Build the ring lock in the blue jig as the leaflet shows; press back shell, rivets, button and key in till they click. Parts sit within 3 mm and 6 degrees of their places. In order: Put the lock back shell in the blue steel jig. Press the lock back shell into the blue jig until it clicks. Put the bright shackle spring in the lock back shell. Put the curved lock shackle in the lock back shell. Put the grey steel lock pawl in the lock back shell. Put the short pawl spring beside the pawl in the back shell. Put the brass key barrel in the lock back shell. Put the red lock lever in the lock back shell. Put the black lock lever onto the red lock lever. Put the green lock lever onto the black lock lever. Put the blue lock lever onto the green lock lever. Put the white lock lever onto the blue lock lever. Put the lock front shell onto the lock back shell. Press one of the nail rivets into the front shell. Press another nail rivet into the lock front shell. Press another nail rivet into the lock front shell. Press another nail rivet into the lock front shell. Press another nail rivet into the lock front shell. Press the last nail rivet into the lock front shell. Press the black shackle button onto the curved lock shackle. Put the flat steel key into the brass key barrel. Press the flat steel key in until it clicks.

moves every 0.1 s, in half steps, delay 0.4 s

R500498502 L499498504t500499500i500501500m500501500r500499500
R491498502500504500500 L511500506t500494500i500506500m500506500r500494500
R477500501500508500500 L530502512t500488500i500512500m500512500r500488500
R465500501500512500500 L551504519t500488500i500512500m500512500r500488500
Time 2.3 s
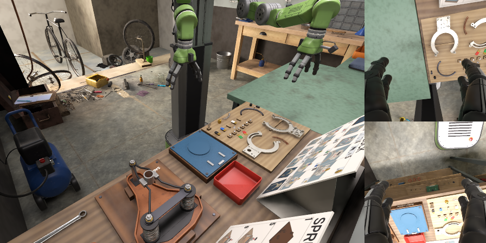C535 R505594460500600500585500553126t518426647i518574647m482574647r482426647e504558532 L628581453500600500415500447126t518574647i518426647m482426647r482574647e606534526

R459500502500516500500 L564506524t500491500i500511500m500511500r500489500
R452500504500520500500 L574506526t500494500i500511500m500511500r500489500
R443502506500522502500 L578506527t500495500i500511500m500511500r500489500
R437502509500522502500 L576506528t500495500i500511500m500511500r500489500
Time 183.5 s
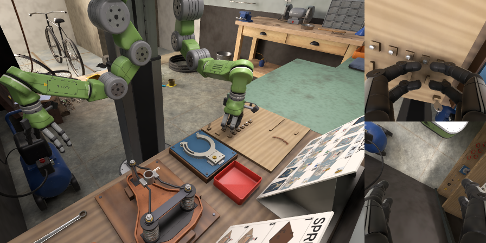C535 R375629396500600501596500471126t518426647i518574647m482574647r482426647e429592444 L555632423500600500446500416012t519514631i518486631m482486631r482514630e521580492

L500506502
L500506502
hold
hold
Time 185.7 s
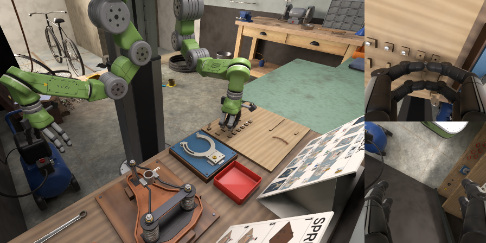C535 R375629396500600501596500471126t518426647i518574647m482574647r482426647e429592444 L551629422501600500443500418002t519509631i518491631m482494629r482506629e520579492

L409488465500528502500
L412488463500526502500
L415488466500526502500
L423490469500522502500
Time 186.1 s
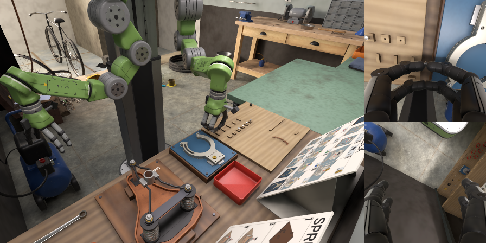C535 R375629396500600501596500471126t518426647i518574647m482574647r482426647e430592444 L532625414501600500430501429002t519509631i518491631m482494629r482506629e515577488

L432494473498516502500
L447504481498512502500
L464514488498508502500
L481516494500504502500
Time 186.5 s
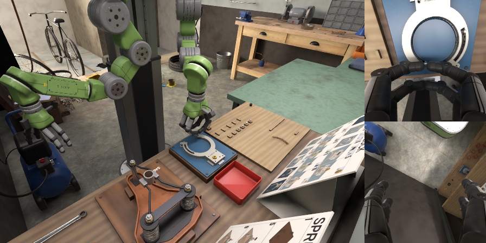C535 R375629396500600501596500471126t518426647i518574647m482574647r482426647e430592444 L512623406501600501417501445002t519509631i518491631m482494629r482506629e510574481

hold
hold
L502498502498500500500
hold
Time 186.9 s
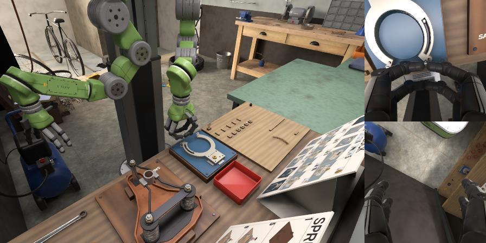C535 R375629396500600501596500471126t518426647i518574647m482574647r482426647e430592444 L500624400500600500411500454002t519509631i518491631m482494629r482506629e505574476

hold
L500502502
L500504502
L500506502
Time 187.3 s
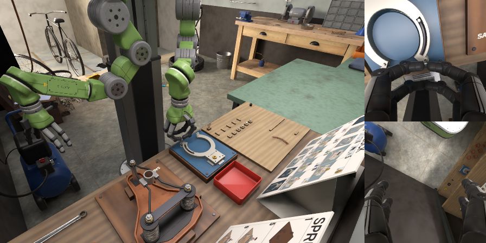C535 R375629396500600501596500471126t518426647i518574647m482574647r482426647e430592444 L500625400500600500411500454002t519509631i518491631m482494629r482506629e505574476

L502506502
L502506502
L499506504
hold
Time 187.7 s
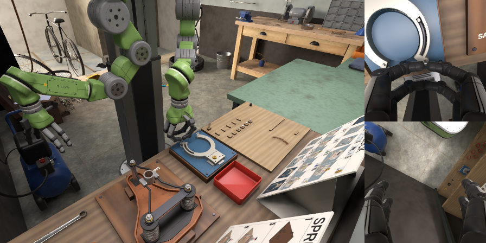C535 R375629396500600501596500471126t518426647i518574647m482574647r482426647e430592444 L499626400500600500411500454002t519509631i518491631m482494629r482506629e505575476

hold
L502498502
hold
hold
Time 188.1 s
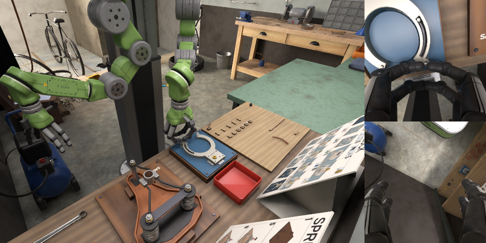C535 R375629396500600501596500471126t518426647i518574647m482574647r482426647e430592444 L499627400500600500411500454002t519509631i518491631m482494629r482506629e505576476

hold
L500502502
L500506502
L500510502
L500512502
L500512502
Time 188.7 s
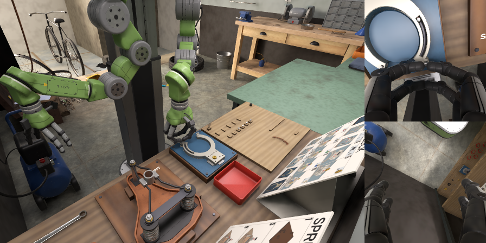C535 R375629396500600501596500471126t518426647i518574647m482574647r482426647e430592444 L500627400500600500411500454002t519509631i518491631m482494629r482506629e505576476

L502518502
L502524502
L502526502t500497500
L502524502
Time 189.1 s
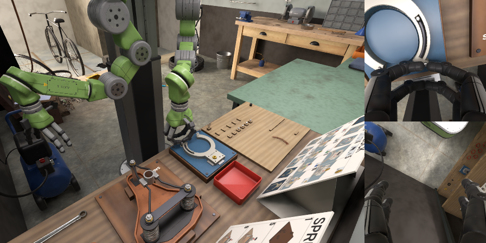C535 R375629396500600500596500471126t518426647i518574647m482574647r482426647e430592444 L499629400500600500411500454002t519509630i518491630m482494629r482506629e505577477

L504522503
L504512503
L502502502
L502494502
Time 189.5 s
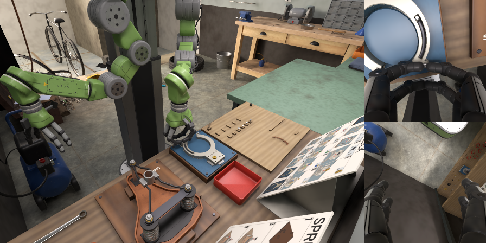C535 R375629397500600500596500471126t518426647i518574647m482574647r482426647e430592444 L499630400501600498411500454003t519508628i518489629m482494629r482506629e505577477

L502490502
L502490502t500496498
hold
hold
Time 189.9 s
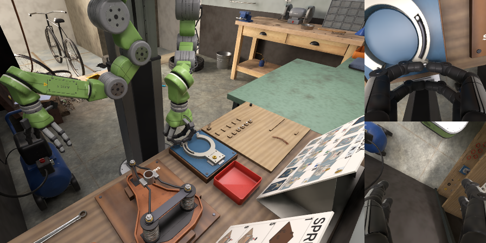C535 R375629396500600500596500471126t518426647i518574647m482574647r482426647e429592444 L499630400501600499411500454002t519508630i518490630m482494629r482506629e505577477

hold
Lt500498498i500504498m500502499r500498499
Lt500501500i500501500m500501500r500499500
Li500499500m500499500r500501500
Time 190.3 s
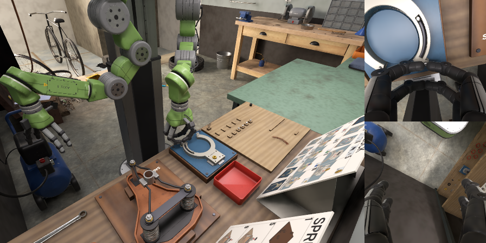C535 R375629396500600501596500471126t518426647i518574647m482574647r482426647e430592444 L499629400500600500411500454002t519509631i518491631m482494629r482506629e505576476

Lt500504500i500495500m500495500r500504500
Lt500505500i500494500m500493500r500506500
Lr500506501
Lm500496501
hold
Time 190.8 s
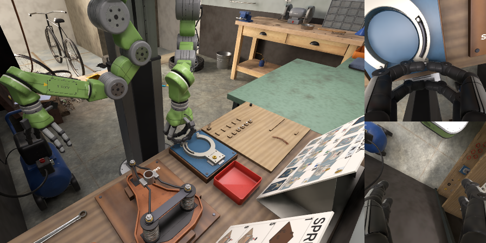C535 R375629396500600501596500471126t518426647i518574647m482574647r482426647e430592444 L499628400500600500411500454002t519509631i518491631m482493630r482507630e505576476

L503492505
L511480508500498500500
L529476516500494500500
L555484528500488500500
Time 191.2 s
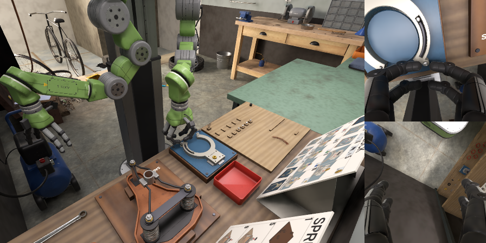C535 R375629396500600501596500471126t518426647i518574647m482574647r482426647e430592444 L499628400500600500411500454011t519514631i518486631m482487630r482513630e505576476

L576492538500484500500
L589500543500480500500
L594504546502476500500
L596504547502474500500
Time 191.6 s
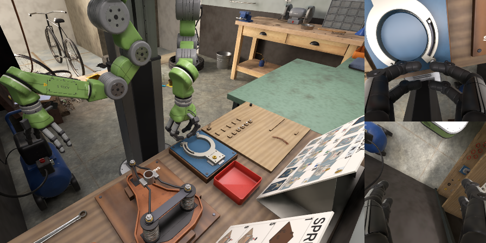C535 R375629396500600501596500471126t518426647i518574647m482574647r482426647e430592444 L504624402500600500413500451011t519514631i518486631m482487631r482514631e507575478

L596504547500474498500
L594506546500472498500
L594504546502474498500
L594504546502476500500
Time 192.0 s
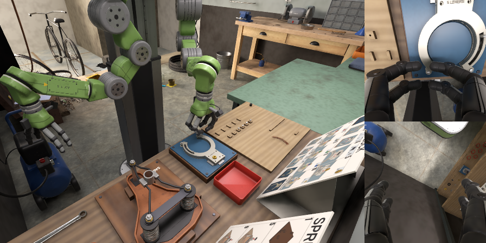C535 R375629396500600501596500471126t518426647i518574647m482574647r482426647e430592444 L526625413499600499423499436011t519514631i518486631m482487631r482514631e514577487

L587506543500478500500
L576510538500482498500
L557516530500488498500e512498509
L535524520500494498500e507502506
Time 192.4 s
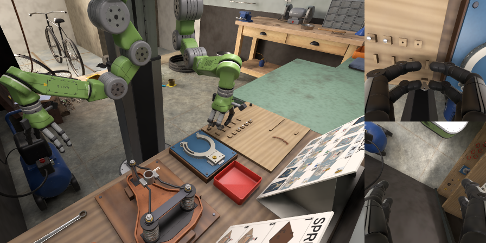C535 R375629396500600501596500471126t518426647i518574647m482574647r482426647e429592444 L547626422499600500438499422011t519514631i518486631m482487631r482514631e519578492

L516522510500496498500
L507512506
hold
hold
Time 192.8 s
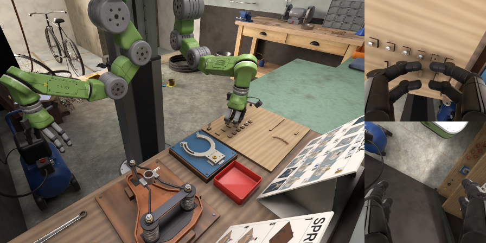C535 R375629396500600501596500471126t518426647i518574647m482574647r482426647e430592444 L559629428499600500445499416011t519514631i518486631m482487631r482514631e522578494

hold
L500502502t500501500m500499500r500501500
L499506504
L499508504
L500508502
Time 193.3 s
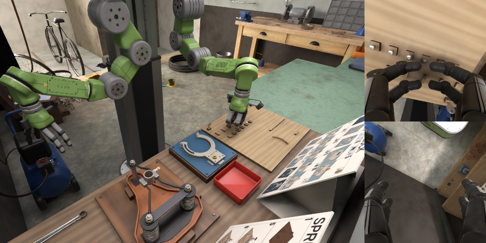C535 R375629396500600501596500471126t518426647i518574647m482574647r482426647e430592444 L561631429500600500446500416011t519514631i518486631m482487631r482514631e522579495

L500508502
L500506502
L500504502
L500504502
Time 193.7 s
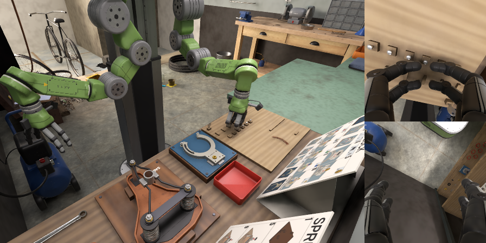C535 R375629396500600501596500471126t518426647i518574647m482574647r482426647e430592444 L561633429500600500446500416012t519515631i518486631m482486631r482514631e522580495

hold
hold
hold
Lt500494500i500505500m500505500r500495500
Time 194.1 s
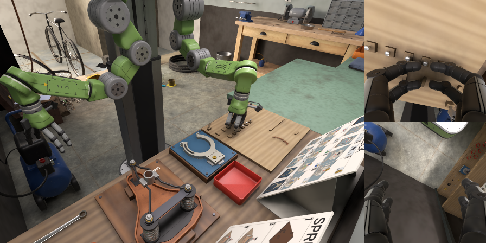C535 R375629396500600501596500471126t518426647i518574647m482574647r482426647e430592444 L561634429500600500446500416012t519515631i518486631m482486631r482514631e522580495

hold
Li500505500m500505500r500495500
Lt500496500i500506500m500505500r500495500
Lt500496500i500506500m500505500r500495500
Lt500501499i500501499m500505500r500495500
Lt500499497i500504496m500502498r500498498
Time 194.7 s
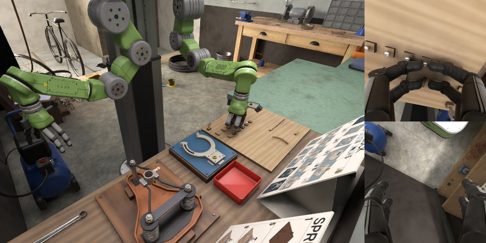C535 R375629396500600501596500471126t518426647i518574647m482574647r482426647e430592444 L561634429500600500446500416005t519510631i518489631m482489631r482512631e522581495

Lt500497496i500507495m500504496r500496496
L500492500i500506496
L498476500500502500500t500495498
L488468487500504498500i500506497
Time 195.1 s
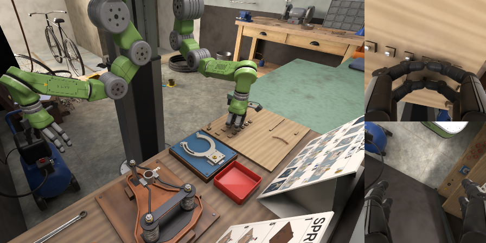C535 R375629396500600501596500471126t518426647i518574647m482574647r482426647e430592444 L561634429500600500446500416002t519509632i518491632m482493631r482507631e522581495

L471468465500506500500
L455472443500510500500
L447476430500514500500
L442482424500516500500
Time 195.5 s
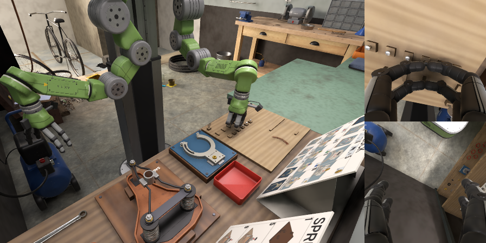C535 R375629396500600501596500471126t518426647i518574647m482574647r482426647e430592444 L561632429500600500446500416002t519510631i518492631m482494629r482506629e522580495

L440484424500516502500
L440484426498516502500
L442484426498516500500
L447488432498514500500
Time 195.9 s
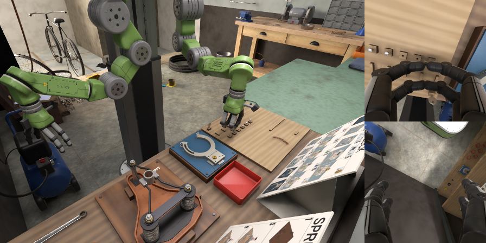C535 R375629396500600500596500471126t518426647i518574647m482574647r482426647e430592444 L552626417501600501440501420002t519509631i518491631m482494629r482506629e522576487

L453492441498510502500
L462502455498508502500
L476512470
L487514485498502502500
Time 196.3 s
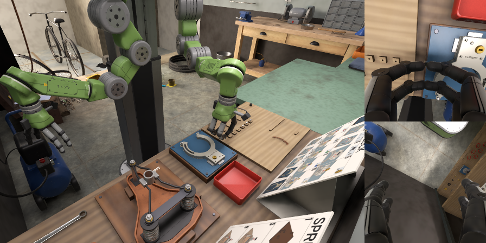C535 R375629396500600501596500471126t518426647i518574647m482574647r482426647e430592444 L539623400501600501430501428002t519509631i518491631m482494629r482506629e520572474

L496508497
L500502502498502500500
hold
L500498502498500500500
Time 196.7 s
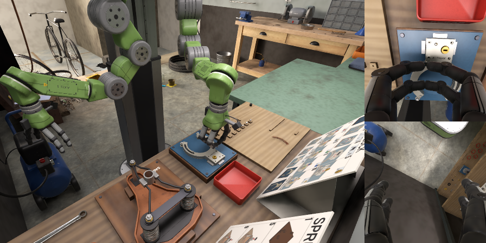C535 R375629396500600501596500471126t518426647i518574647m482574647r482426647e430592444 L530624390500600501426501432002t519509631i518491631m482494629r482506629e518569465

hold
hold
L502500502
L502504502
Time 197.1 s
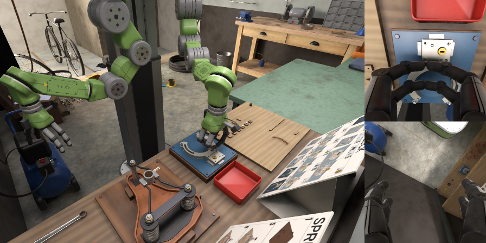C535 R375629396500600500596500471126t518426647i518574647m482574647r482426647e430592444 L530625389500600501426501433002t519509631i518491631m482494629r482506629e517570464

L502506502
L502506502
L502506502
L500504502
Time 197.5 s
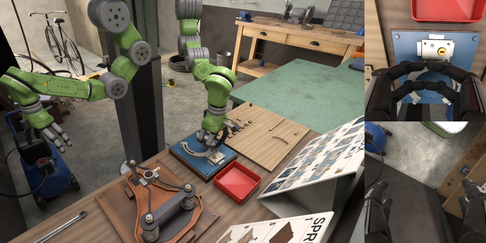C535 R375629396500600501596500471126t518426647i518574647m482574647r482426647e430592444 L530625389500600500426500433002t519509631i518491631m482494629r482506629e517570465

L500502502
hold
hold
hold
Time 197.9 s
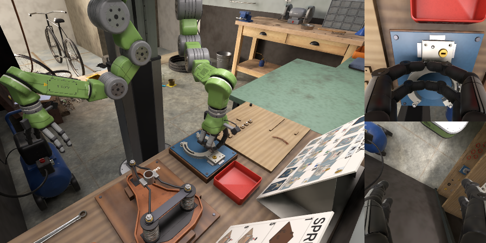C535 R375629396500600501596500471126t518426647i518574647m482574647r482426647e430592444 L530627389500600500426500433002t519509631i518491631m482494629r482506629e517571465

L501502504
L501506504
L501508504
L502512502
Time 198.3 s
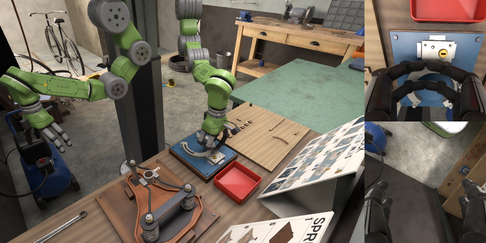C535 R375629396500600501596500471126t518426647i518574647m482574647r482426647e430592444 L530627389500600500426500433002t519509631i518491631m482494629r482506629e517571465

L502514502
L501518504
L501524504
L501528504
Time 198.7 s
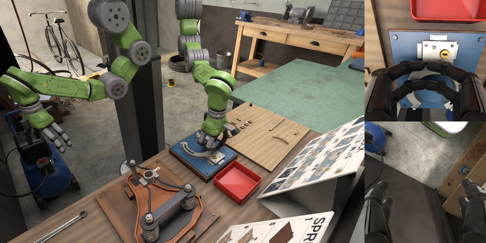C535 R375629396500600501596500471126t518426647i518574647m482574647r482426647e430592444 L530629389500600500426500433002t519509631i518491631m482494629r482506629e517572465

hold
L503522505
L503512505
L503502505
